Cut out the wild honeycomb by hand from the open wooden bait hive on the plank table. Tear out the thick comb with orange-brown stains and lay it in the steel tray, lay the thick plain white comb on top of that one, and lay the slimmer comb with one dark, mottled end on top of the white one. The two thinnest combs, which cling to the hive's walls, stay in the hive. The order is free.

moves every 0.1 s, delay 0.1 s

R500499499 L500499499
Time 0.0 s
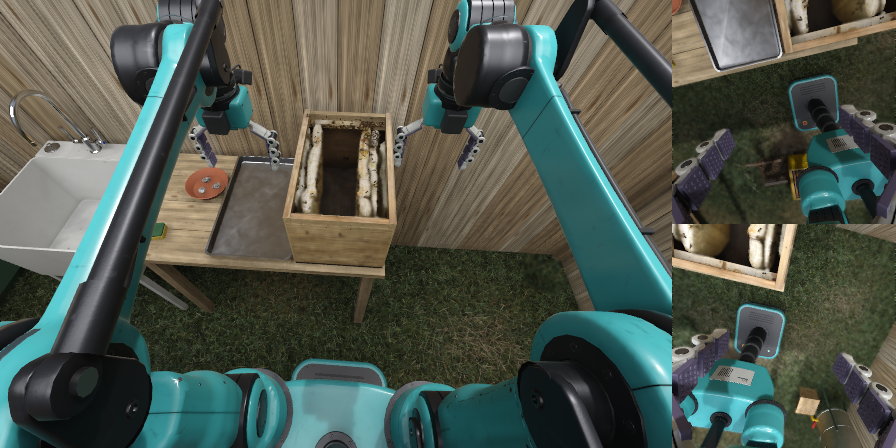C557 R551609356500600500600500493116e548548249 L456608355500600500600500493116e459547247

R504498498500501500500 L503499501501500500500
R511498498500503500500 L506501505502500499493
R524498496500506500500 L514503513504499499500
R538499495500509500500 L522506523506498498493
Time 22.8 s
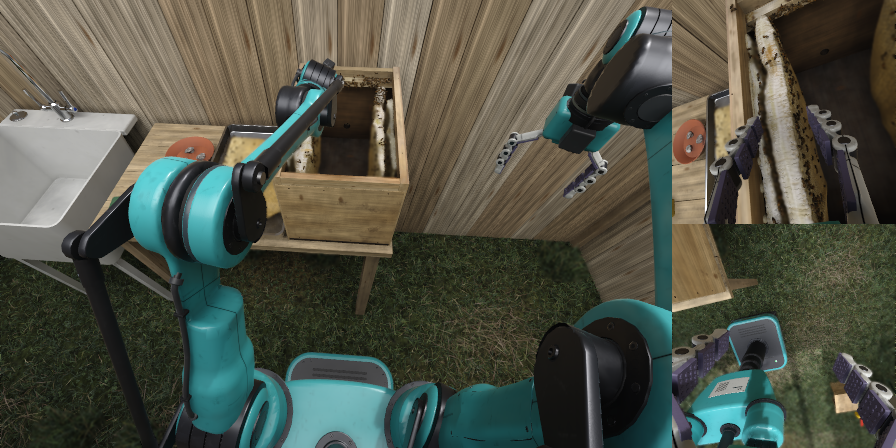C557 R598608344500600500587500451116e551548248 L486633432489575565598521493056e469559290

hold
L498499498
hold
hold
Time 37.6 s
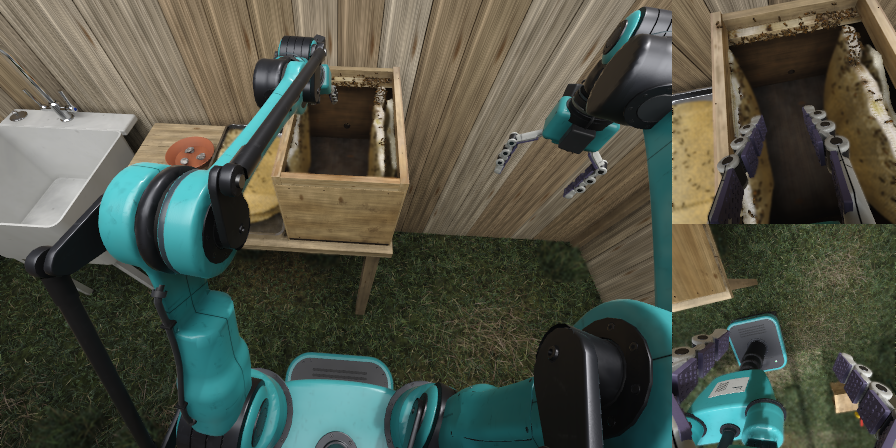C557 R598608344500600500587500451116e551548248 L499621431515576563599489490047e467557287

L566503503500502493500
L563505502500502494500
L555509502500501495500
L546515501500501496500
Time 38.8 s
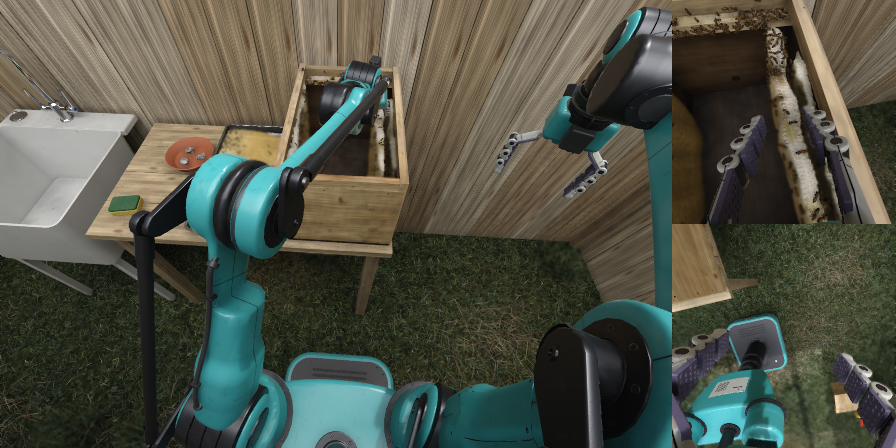C557 R598608344500600500587500451116e551547247 L531633433524574563597479488047e478564296

hold
hold
L498498499
L497498499
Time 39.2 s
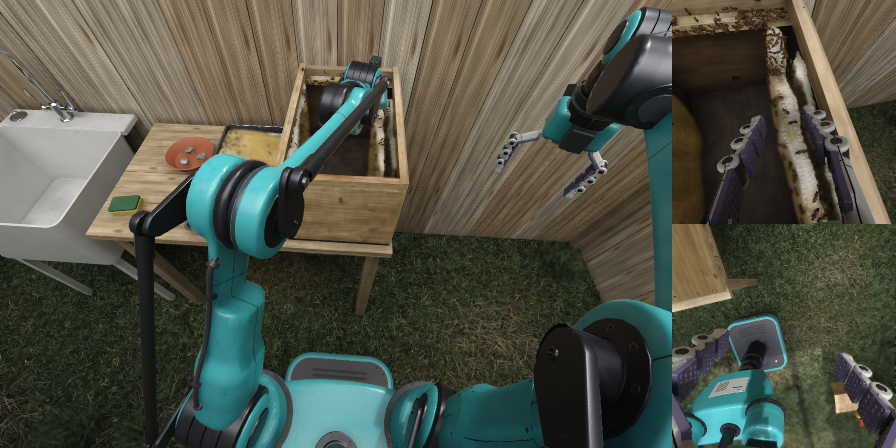C557 R598608344500600500587500451116e551548248 L531633433524574563597479488047e478564296

hold
hold
L498498499
hold
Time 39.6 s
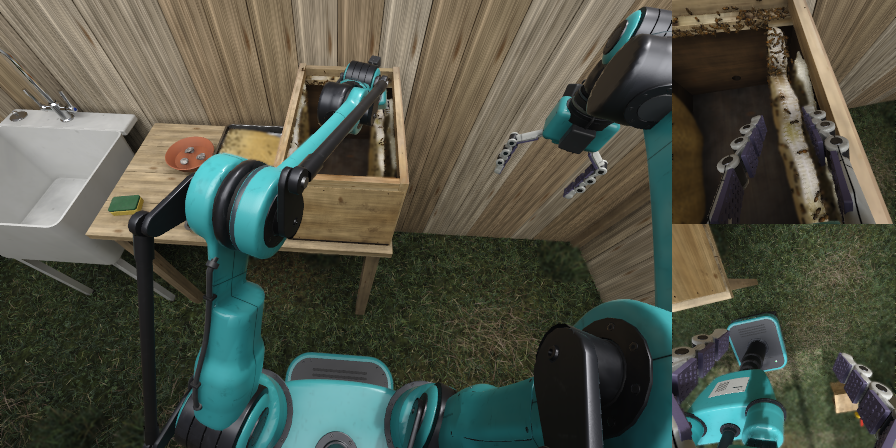C557 R598608344500600500587500451116e551548248 L531633433524574563597479488047e478564296

hold
L499504499
L499511499
L500516499
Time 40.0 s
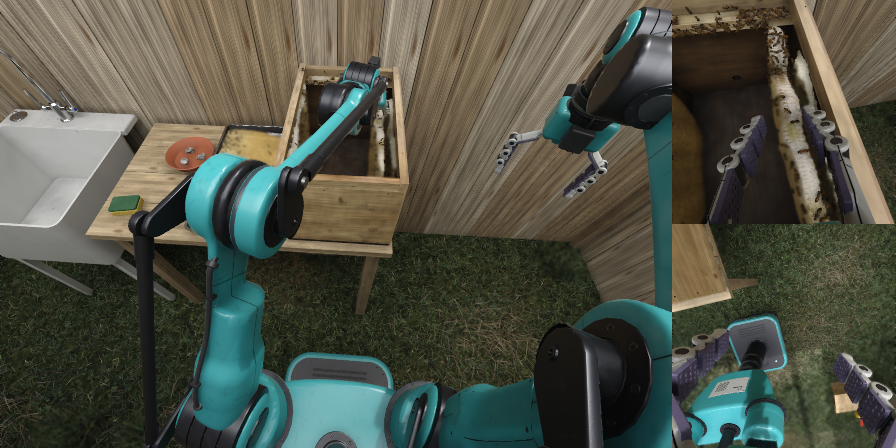C557 R598608344500600500587500451116e551548248 L531635433524574563597479488047e478564296

L500516499
L499514499
L498510499
L496506499
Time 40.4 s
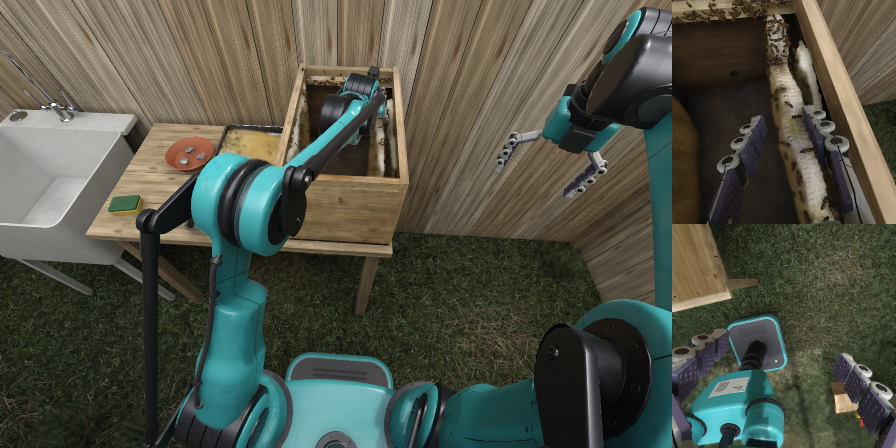C557 R598608344500600500587500451116e551548248 L531641433524574563597479488047e478565297

L492503499
L489503500
L487504501500500501500
L487510500500500503500
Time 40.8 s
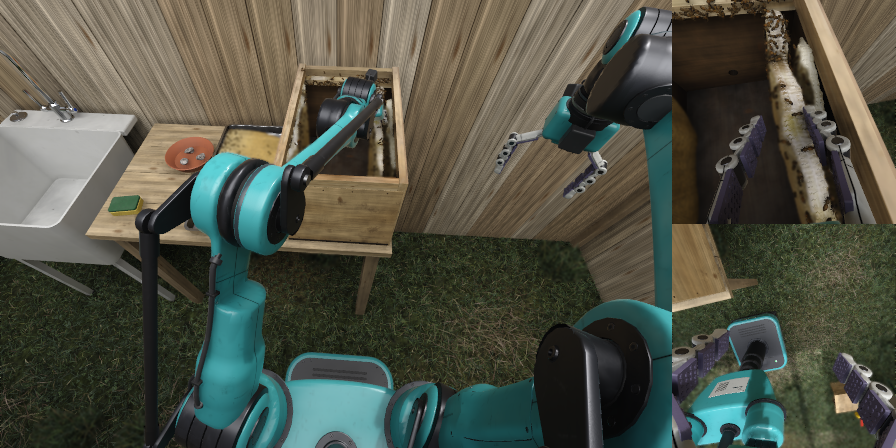C557 R598608344499600500587500451116e550548248 L530641433525573563597478487049e477565298

L487517500500499505500
L493518500500500506500
L498515498500500506500
L500509497
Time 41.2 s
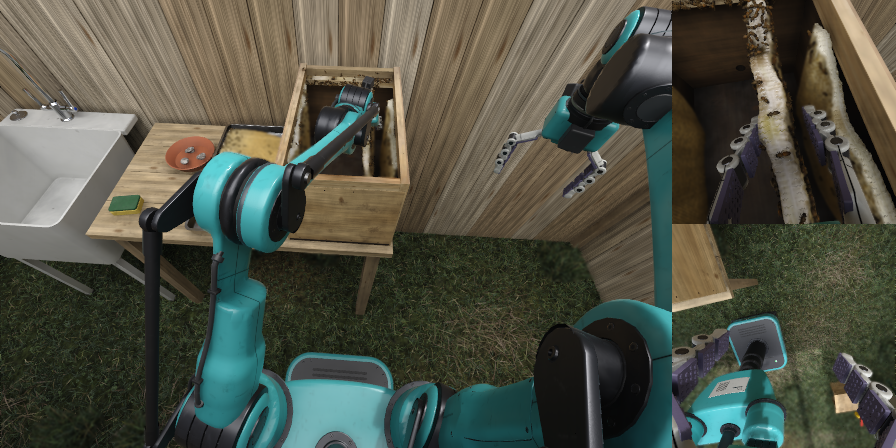C557 R598608344500600499587500452116e551548247 L527648433520575563598484487047e479567299

hold
R499498499
L499499499500500501476
hold
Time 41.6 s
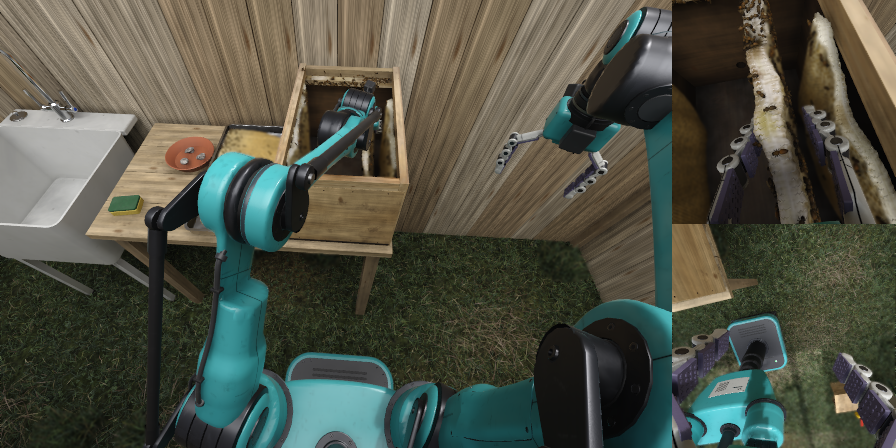C557 R598608344500600500587500451116e551548248 L527649433519575563598486488047e479567299

L500498499500500500500
L499498499
L499498499500500499493
hold
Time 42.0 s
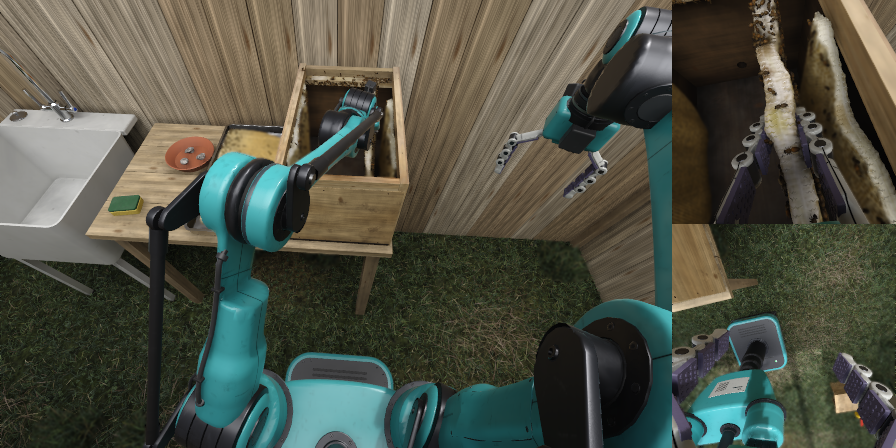C557 R598608344500600499587500451116e551548248 L527649433518575563598487488026e479567299

hold
hold
L500498499500500499505
hold
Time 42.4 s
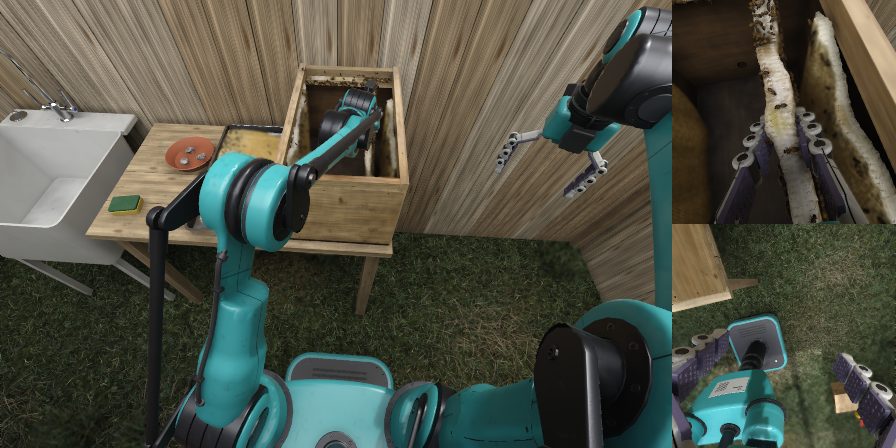C557 R598608344500600500587500451116e551548247 L527649433518576563598487488025e479567299

L499495499500500500500
L498491499500500502500
L495482500501500505500
L492472500501500507500
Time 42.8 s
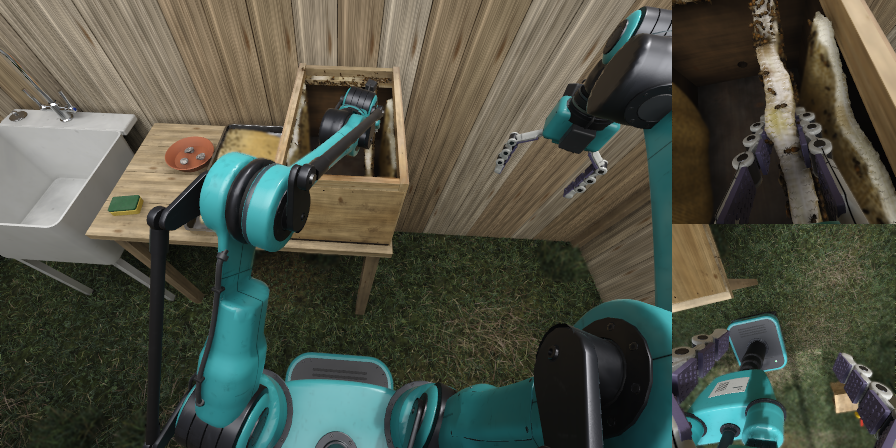C557 R598608344500600499587500451116e551547247 L526648433516577562599490488025e479567299

L488461500502500507500
L484452499502500507500
L478445499502500505500
L473442499502500503500
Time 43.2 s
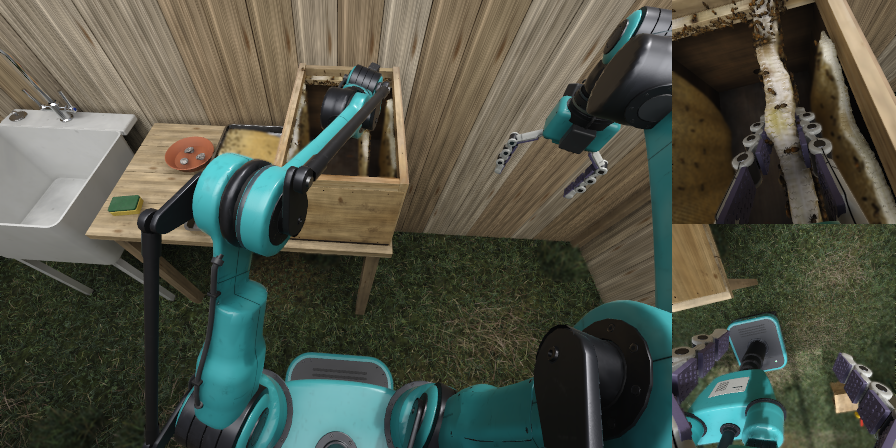C557 R598608343500600499587500451116e550547247 L522634434509577563599499488025e478564296

L469440499
L467439499
L468438498
L469437497
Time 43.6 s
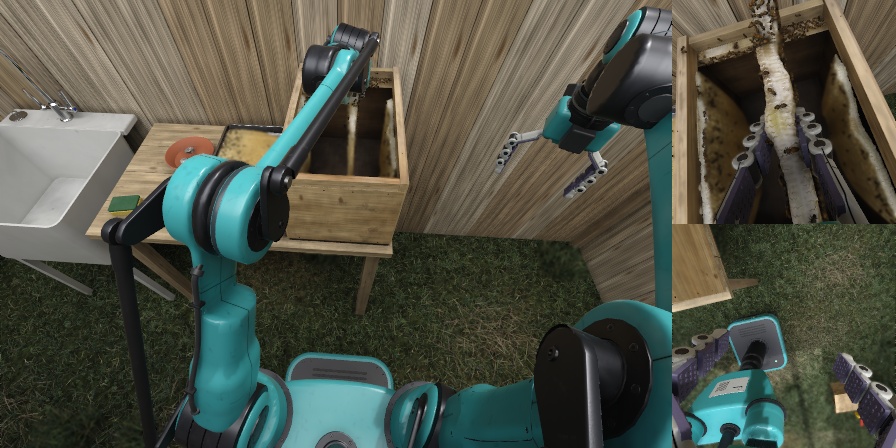C557 R598608344500600499587500451116e551547247 L512614434508578563599500488025e473561291

L473436495
L475435493
L477436490
L476438488
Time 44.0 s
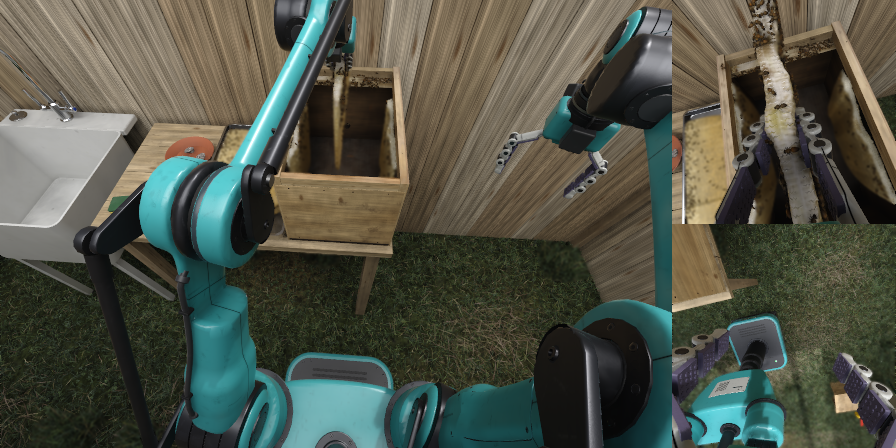C557 R598608344500600499587500451116e551547247 L503593432508578563599500488025e470559290

L470442487
L465446487
L461453488
L462461489
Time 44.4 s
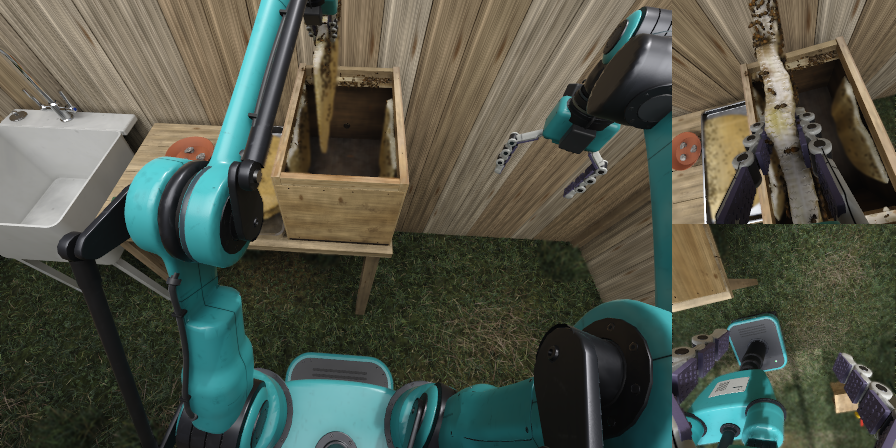C557 R598608344500600499587500451116e551548247 L492576429508577563599500487025e467559290

L469471491
L478479493
L488487495
hold
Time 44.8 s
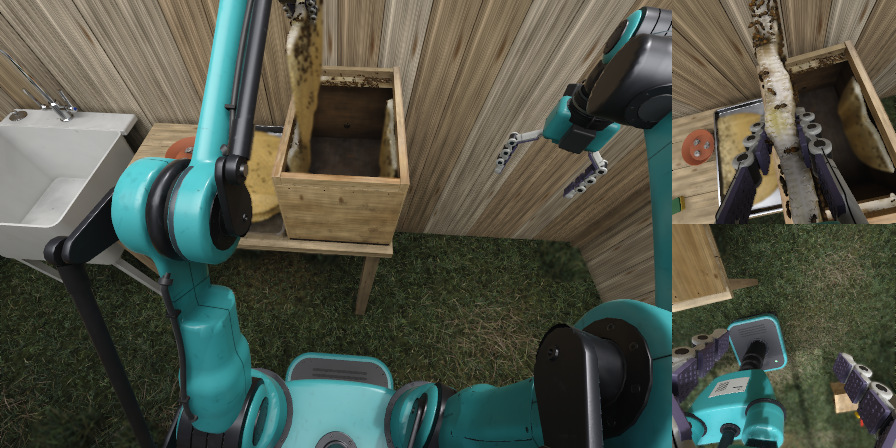C557 R598608344500600499587500451116e551548247 L484569427508577563599500488025e465558290

hold
hold
hold
hold
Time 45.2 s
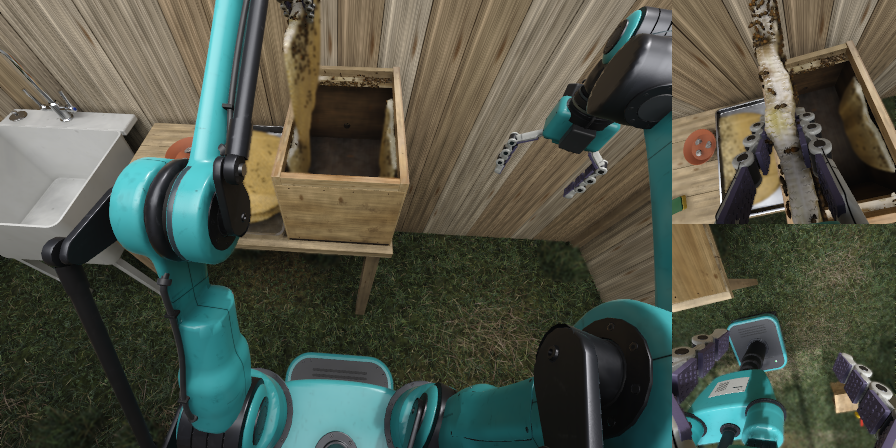C557 R598608344500600499587500451116e551547247 L484568427508577563599500488025e465558290

hold
L500496496
hold
hold
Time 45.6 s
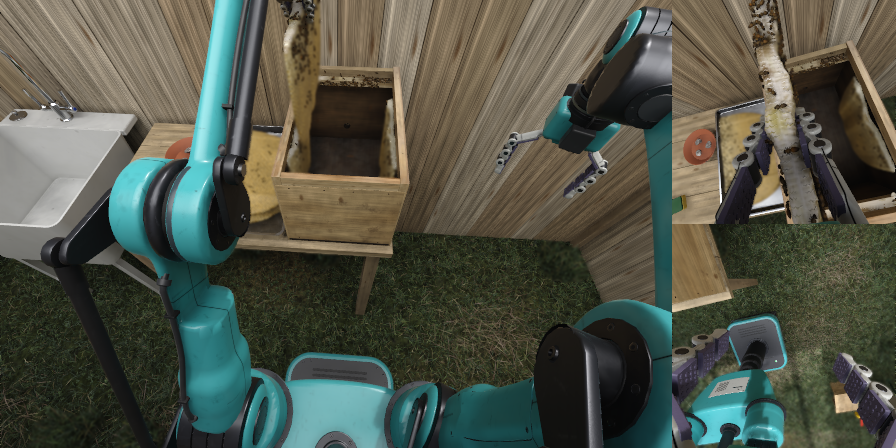C557 R598608344500600499587500451116e551547247 L484569427508577563599500488025e465558289

hold
hold
L491495498
L481495497
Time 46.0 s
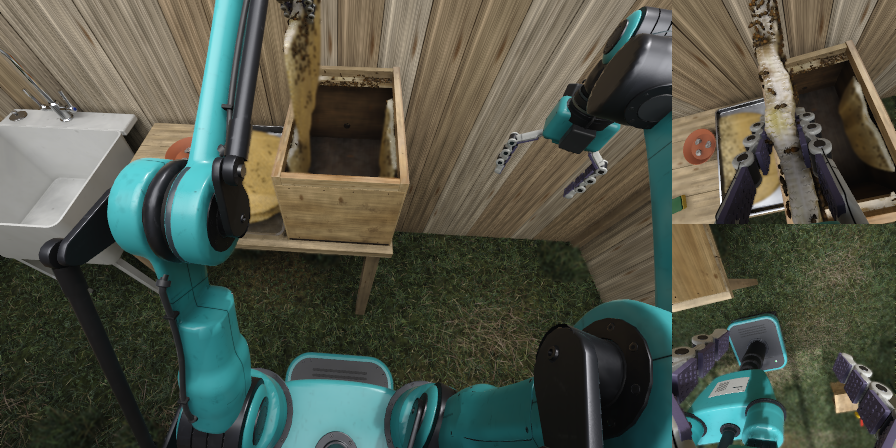C557 R598608344500600499587500451116e551547247 L483568427508577563599500488025e465558289

L463495497
L449495497
L438497498
L436501499501499499500
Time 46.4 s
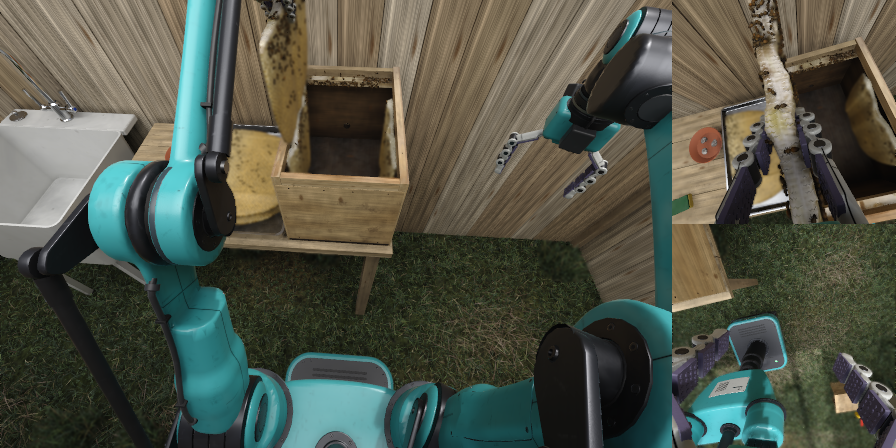C557 R598608344500600499587500451116e551548247 L468568427509577563599499487025e460557288

L441513501501499497500
L448525503501499495500
L457539504500499493500
L465548506499499492500
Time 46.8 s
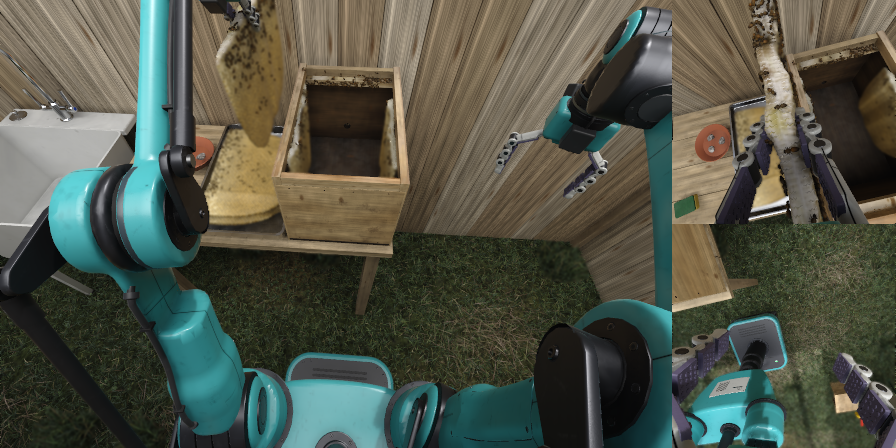C557 R598608344500600499587500451116e551548247 L450577429513576564599494487025e454556285

L472554507499499491500
L476557507499499492500
L478558506499499493500
L480558505499500493500
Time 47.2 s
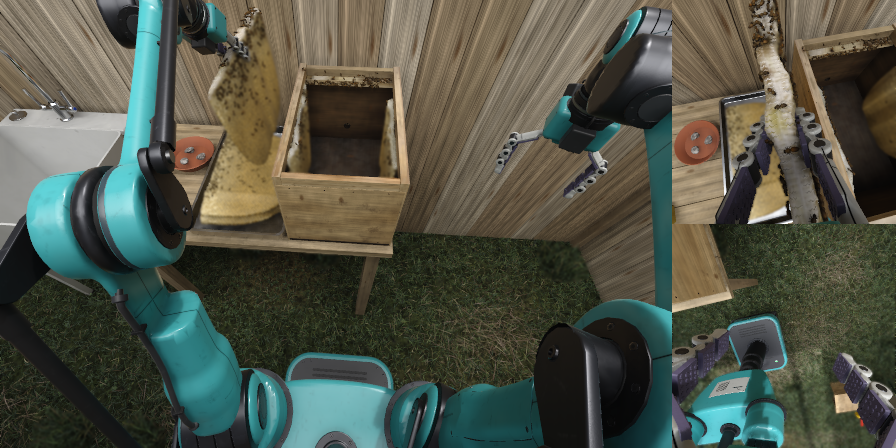C557 R598608344500600499587500451116e551547247 L441598432520574564598484488025e451557286

L480558506499500492500
L481558506500500492500
L482555505499500493500
L485551503499500493500
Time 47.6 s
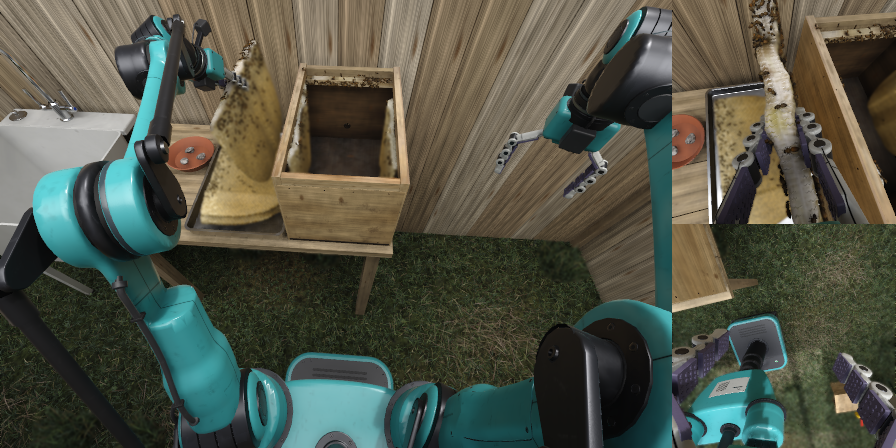C557 R598608344500600500587500451116e551547247 L434620435527573563596475488025e447560292

L489545501499500493500
L491539499500499493500
L491533498500499493500
L490527498499500492507
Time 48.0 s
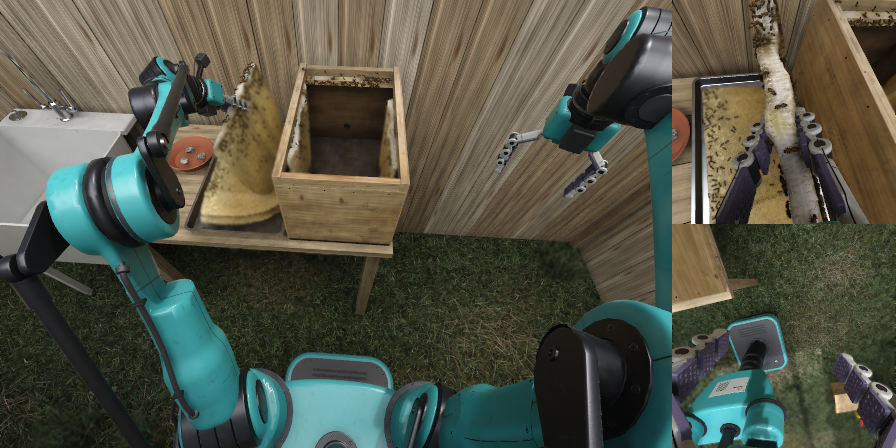C557 R598608343500600500587500451116e551547247 L431636436532571563594467488025e443565297

L483522499499500490500
L477521500499501486510
L470521500499501483500
R500499499 L465523502498501480500
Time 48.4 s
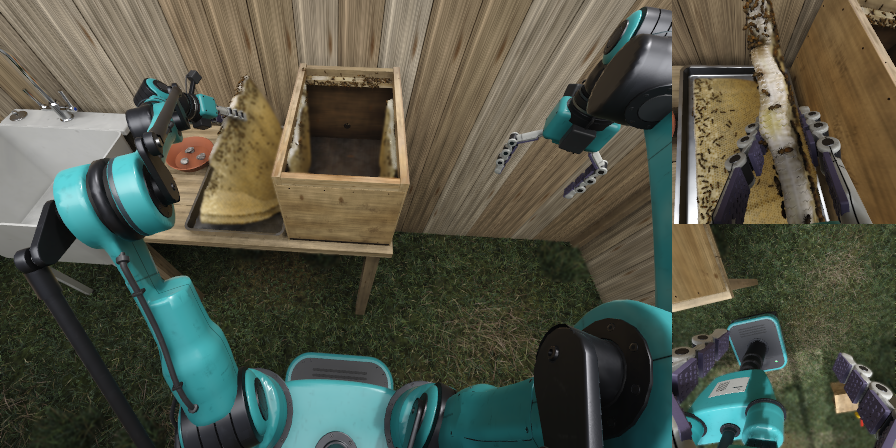C557 R598608344500600500587500451116e551548248 L423644437543566562588454488036e436571304

L464524502498500479500
L465525501498500479500
L467526500499500482489
L470527500499500485491
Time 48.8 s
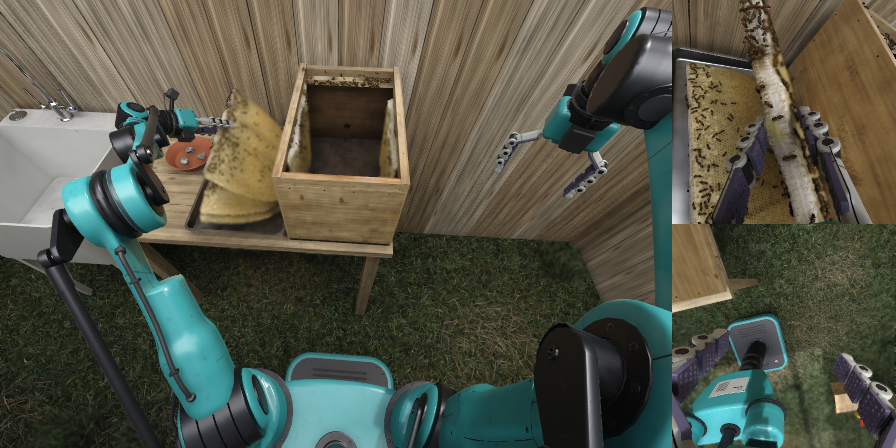C557 R598608344500600500587500451116e552547247 L411654437558555560574433490036e424585311

L473528500499500490500
L476530500499500494505
L478532500500500498500
L480533500500500500504
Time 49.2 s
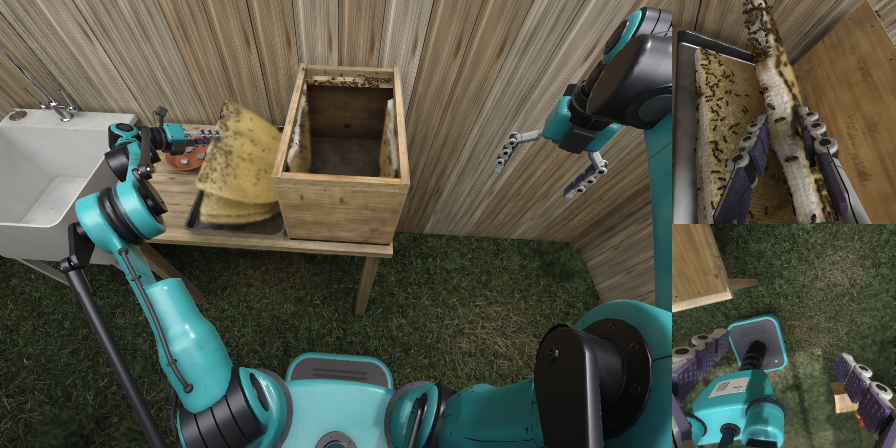C557 R598608344500600500587500452116e552547247 L402665438563549560567426490032e416599315

L483535499500500502500
L485535499500500503515
L490533500500499505500
L494529500500499506532
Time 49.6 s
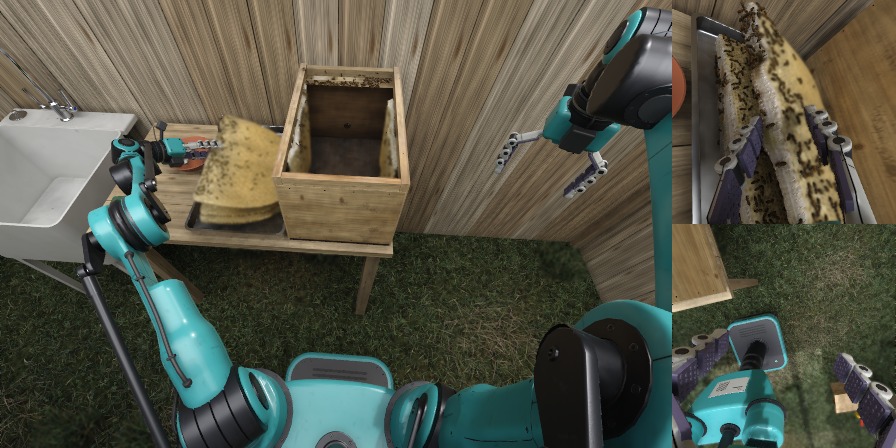C557 R598608344500600500587500451116e552547247 L397678438562551560569428490052e413610317

L499522501500499507500
L501515502499498507529
L500508502499498506500
L496504501499498505503
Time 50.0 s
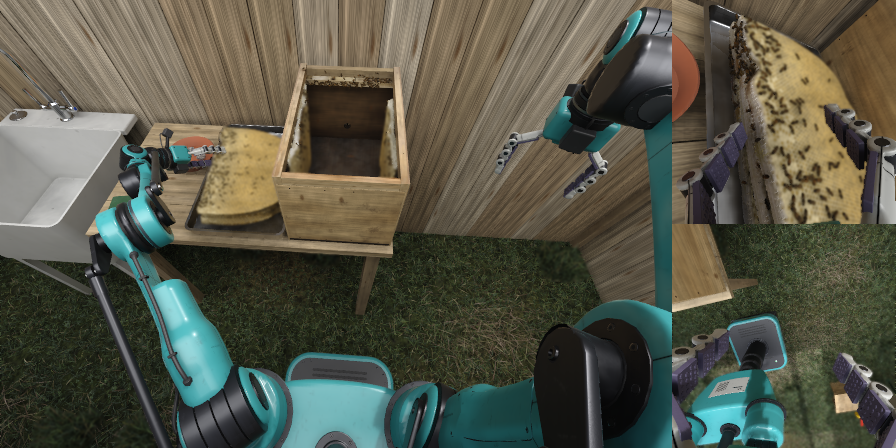C557 R598608344500600500587500451116e551548247 L396685439557556560574433492094e413611319

L494497498
L493491496
L494488494500500501500
L496489495
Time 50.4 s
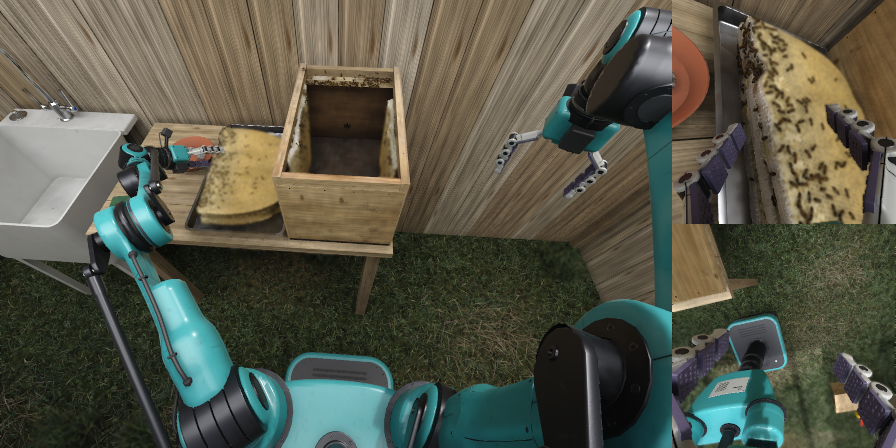C557 R598608344500600499587500451116e552547247 L394684439555558561576435493096e413609318

hold
hold
L501497499
hold
